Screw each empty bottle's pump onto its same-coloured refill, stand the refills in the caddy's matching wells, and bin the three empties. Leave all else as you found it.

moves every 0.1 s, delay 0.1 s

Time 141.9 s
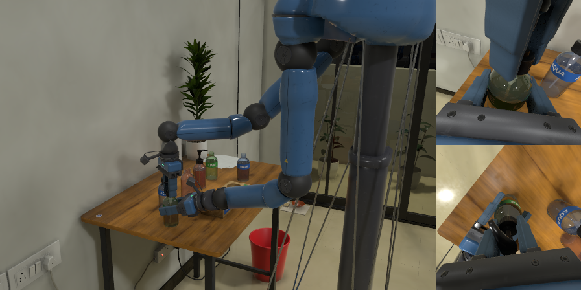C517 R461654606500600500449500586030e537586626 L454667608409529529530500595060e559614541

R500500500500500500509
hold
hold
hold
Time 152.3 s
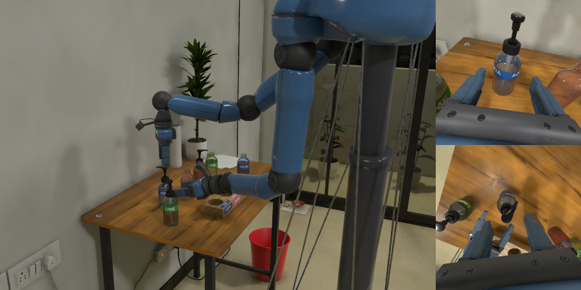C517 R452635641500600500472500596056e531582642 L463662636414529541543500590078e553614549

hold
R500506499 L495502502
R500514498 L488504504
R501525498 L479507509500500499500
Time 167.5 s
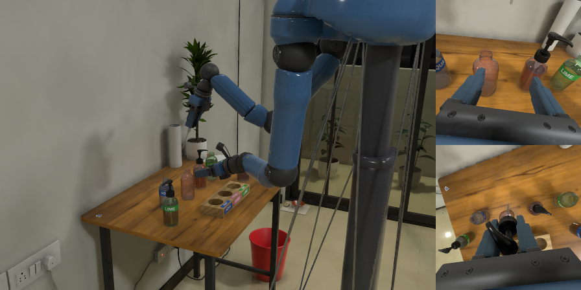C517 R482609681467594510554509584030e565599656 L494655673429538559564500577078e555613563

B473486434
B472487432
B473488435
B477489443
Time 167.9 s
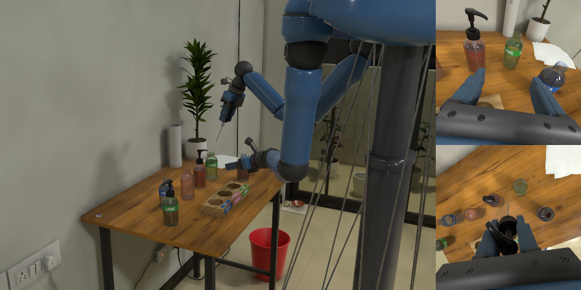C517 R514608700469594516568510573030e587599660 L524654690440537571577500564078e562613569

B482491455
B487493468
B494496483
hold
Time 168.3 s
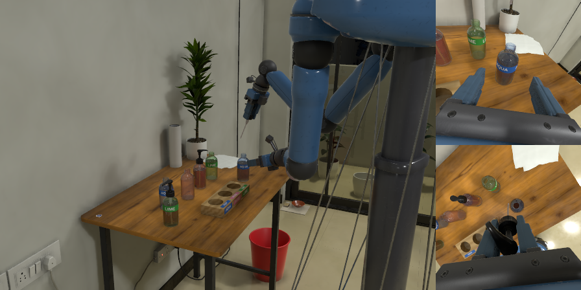C517 R538608709471594520576510564030e607599661 L546654697449537578584500554078e569613574

hold
hold
hold
hold
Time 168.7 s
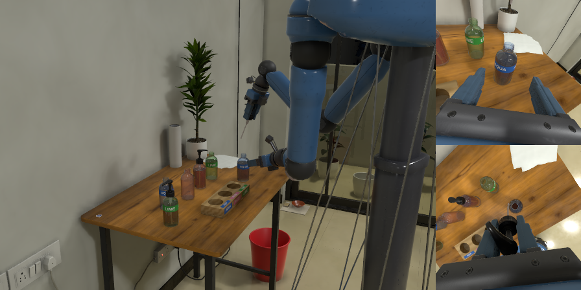C517 R536609709472594520576510564030e608599661 L545655698450538578584500554078e569613575

hold
hold
hold
R495505504497500496500 L496503504
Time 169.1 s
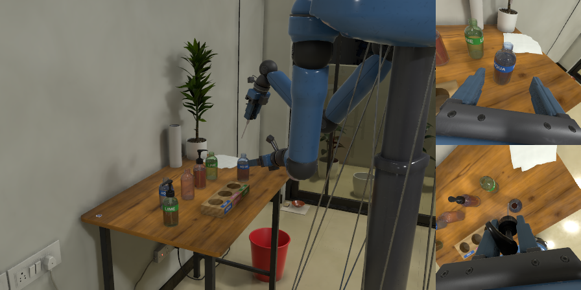C517 R537608709471594520576510564030e608599661 L546654698450537578584500554078e569613574

R492510509494500491500 L493507509
R490517514491500487500 L489510514
R489522517489500484500 L487513517
R493522512490500485500 L488511515500501500500
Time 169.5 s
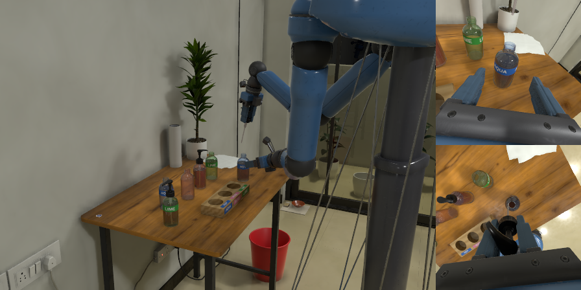C517 R534614714487599509577504563030e602593666 L542658702450537578584500554078e569613579

R499520505493500490500 L492507509
R502513500496500495500 L496503503
hold
R501499499
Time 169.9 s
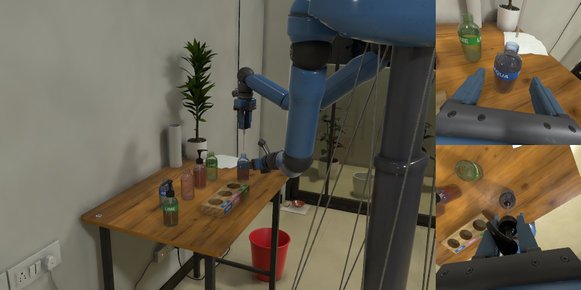C517 R533622716500600500578500563030e595585671 L539661706451537579585500553078e568611585

hold
L500501501
R499500500 L498502503
R499501498 L495503506
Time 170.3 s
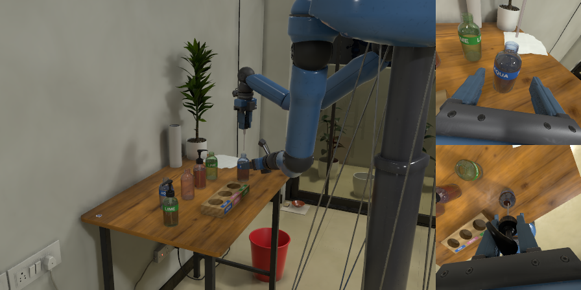C517 R533621716500600500578500563030e595585671 L539661706451537578585500553078e568611585

R499504496 L490506512
R499509496 L485510520
R499513498 L483512525
R500515500 L483512527
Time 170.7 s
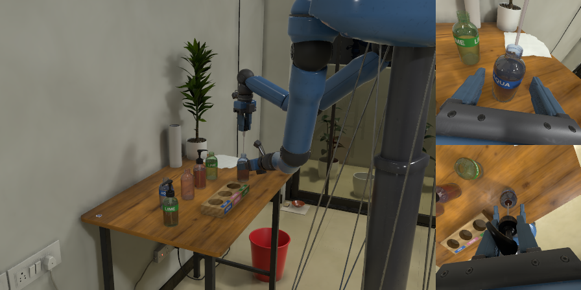C517 R532624715500600500578500563030e595585671 L534664713450537579585500553078e567609593

R500512500 L487510521500500500500
R500507500 L493506512
R500502499 L498502505
hold
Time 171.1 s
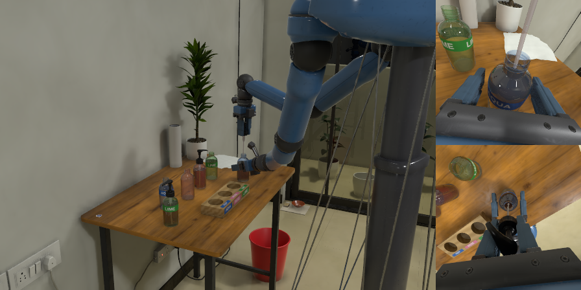C517 R532629715500600500578500563030e596586670 L529668721450537579584500553078e564602608

L500500499
hold
hold
R500505501 L500500500500500500460
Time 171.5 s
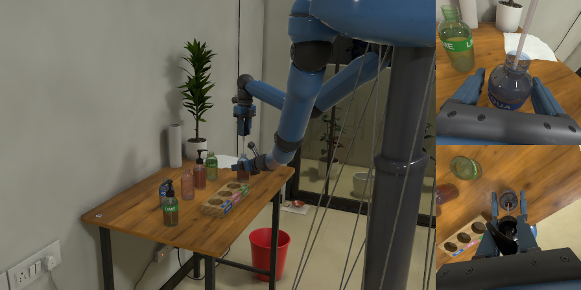C517 R532629715500600500578500563030e596586670 L529668721450537578584500553078e564601609

R500510500 L500499500500500500460
R500517500 L500499500500500500460
R500523500
R500525501
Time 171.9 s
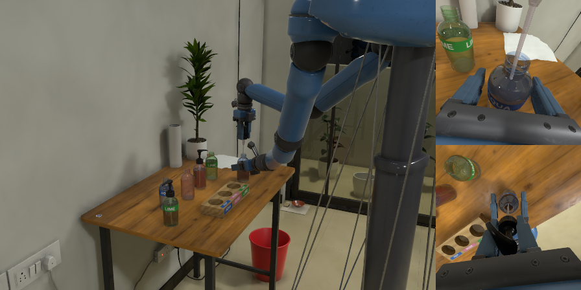C517 R532635715500600500578500563030e597587670 L529668721450537578584500553070e564601609

R500523501 L500500500500500500460
R500518500 L501500500500500500490
R501514500 L501500499500500500490
R500509500 L500500499500500500490
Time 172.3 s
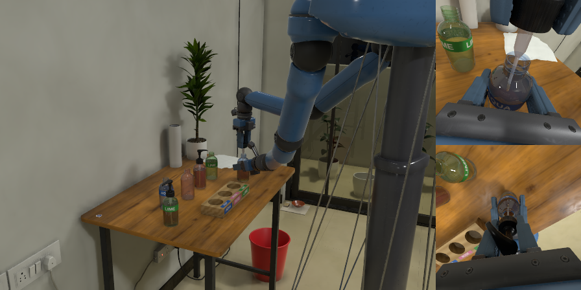C517 R532644715500600500578500563030e597587669 L529668721450537578584500554060e564601609

R500506500 L500500500
hold
hold
hold
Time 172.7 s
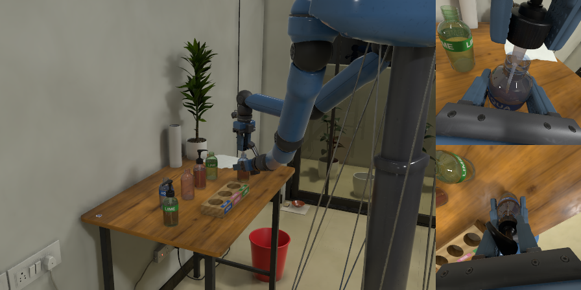C517 R532646715500600500578500563030e597588669 L529668721450537578584500554060e564601609

hold
hold
hold
R501500499
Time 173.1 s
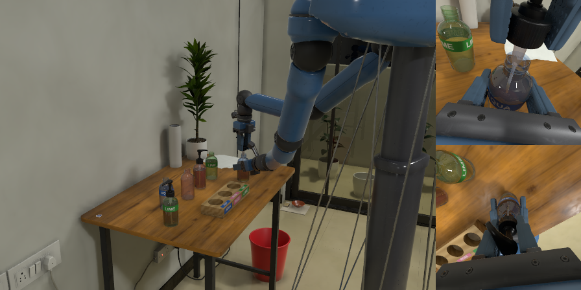C517 R532646715500600500578500563030e597588669 L529668721450537578584500554060e564601609

hold
R501500499
R501500499
hold
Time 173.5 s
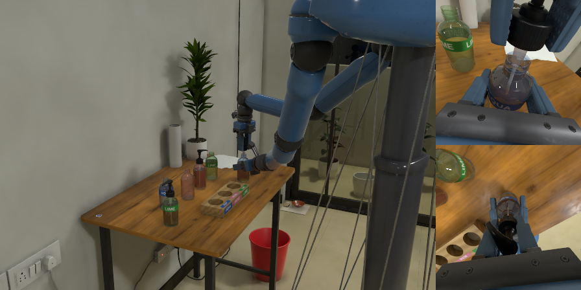C517 R532647715500600500578500563030e598588669 L529668721450537578584500554060e564601609

hold
hold
R500501500
R500502500
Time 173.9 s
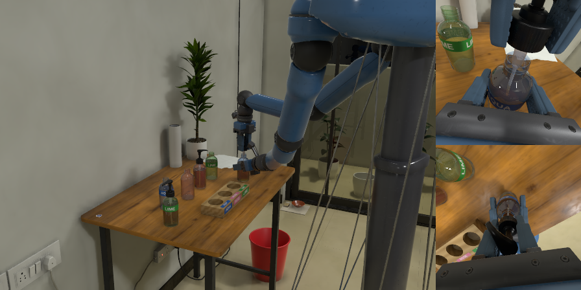C517 R532647715500600500578500563030e598588669 L529668721450537578584500554060e564601609

R499504500
R499505500
R500506500
R500507500
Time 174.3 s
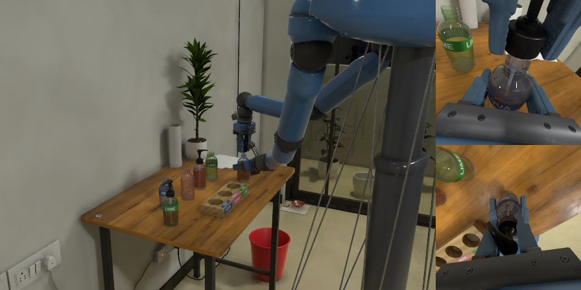C517 R532649715500600500578500563030e598588669 L529668721450537578584500554060e564601609

R500507500
R500506500
R500505500
R500504500
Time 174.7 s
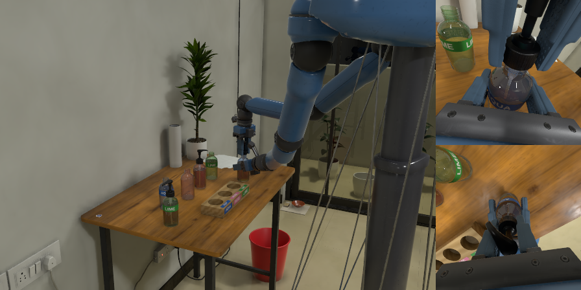C517 R532652715500600500578500563030e598588669 L529668721450537578584500554060e564601609

hold
hold
hold
R500503500
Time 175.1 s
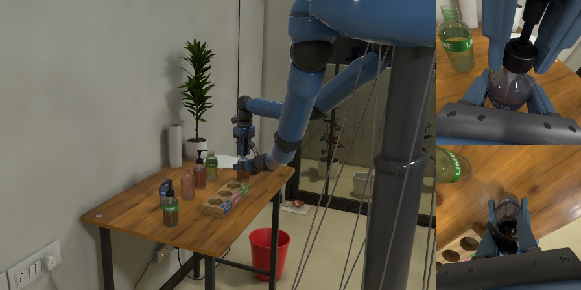C517 R532652715500600500578500563030e598588669 L529668721450537578584500554060e564601609

R500506500500504500500
R500504500500524500500
R500502500500546500500
R500502500500556500500
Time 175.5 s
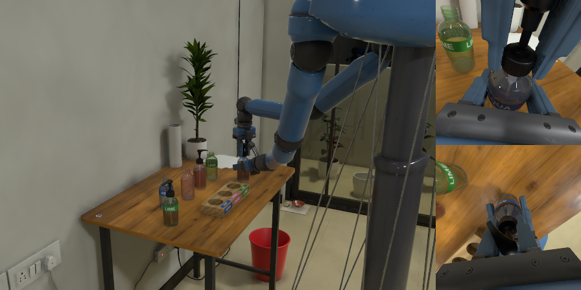C517 R532654715500600500591500542030e597588669 L529668721450537578584500554060e564601609

R500502500500558500500
R501502500500558500500
R501502500501558500500
R501502500501559500500
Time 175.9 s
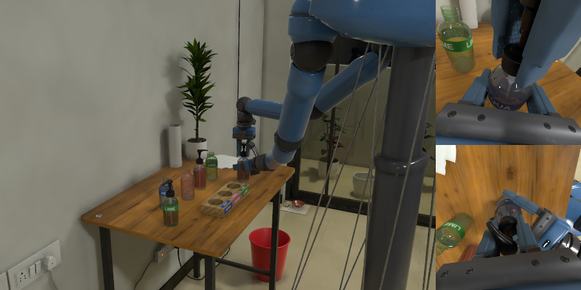C517 R532654715500600500590500457030e597587669 L529668721450537578585500553060e564601609

R501502500500559500500 L500500500500500500500
R501502500500558500500
R501502499500558500500
R501502499500558499500
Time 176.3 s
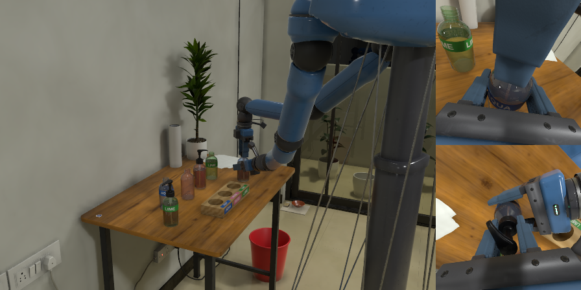C517 R532654715500600500524500403030e597588669 L529668721450537579585500553060e564601609

R501502499500558499500
R501502499500558500500
R501502499500558500500
R501502499500558500500
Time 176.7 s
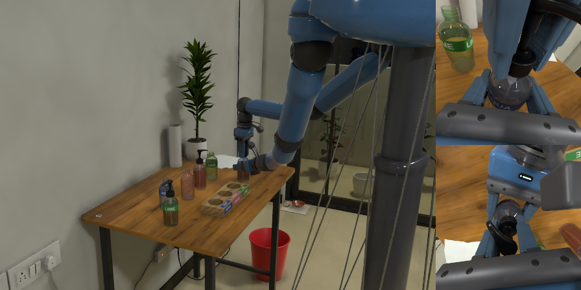C517 R532654715499600501440500420030e598588669 L529668720450537579585500553060e564601609

R501502499499558499500
R501502499499558499500
R501502498500558500500
R501502498500558500500
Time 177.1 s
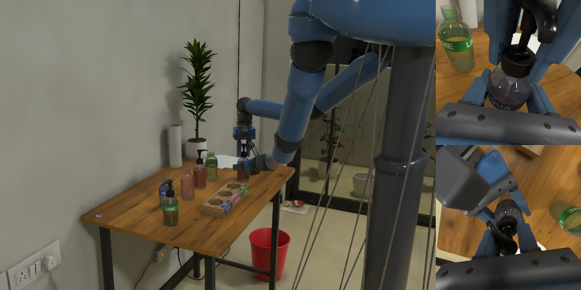C517 R532654715500600501400500507030e598588669 L529668720451537579585500553060e564601609

R501502498499558500500
R500502499499558500500
R500502498499558500500
R500502498499558500500
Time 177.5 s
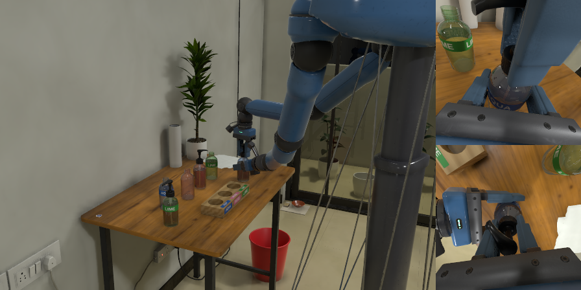C517 R532654715500600501433500574030e598588669 L529668721451537579585500553060e564601609

R500502498499558500500
R500502499500558500500
R500502499500554500500
R500502499500533500500
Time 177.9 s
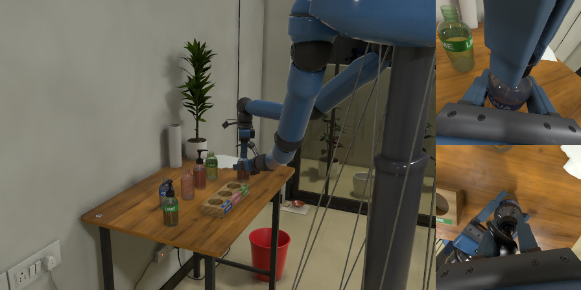C517 R532654715500600501514499599030e597588669 L529668721450537579585500553060e564601609

R500502499500512500500
hold
hold
R500500500500500500500
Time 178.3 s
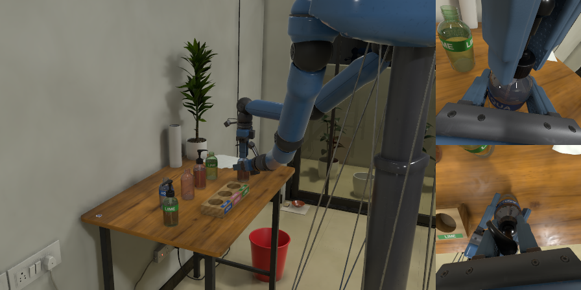C517 R532654715500600501534499594030e597588669 L529668721450537579585500553060e564601609

hold
hold
hold
R500500500500500500510
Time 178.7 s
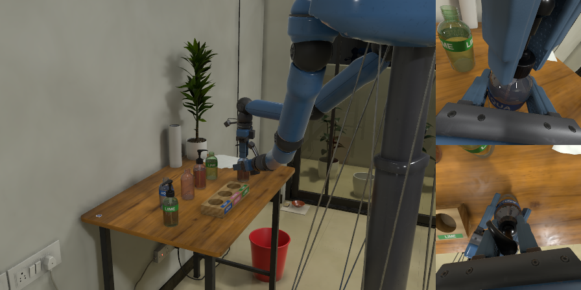C517 R532654715500600501534499594030e597588669 L529668721450537578585500553060e564601609

R500500500500500500509
hold
hold
hold
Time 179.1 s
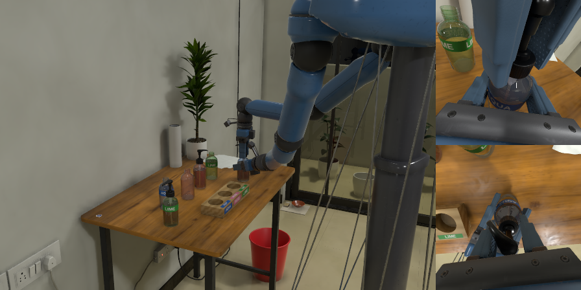C517 R532654715500600501534499594039e598588669 L529668721450537578585500553060e564601609

hold
R500500500500498500500
R500501500499481500500
R500501500499460500500
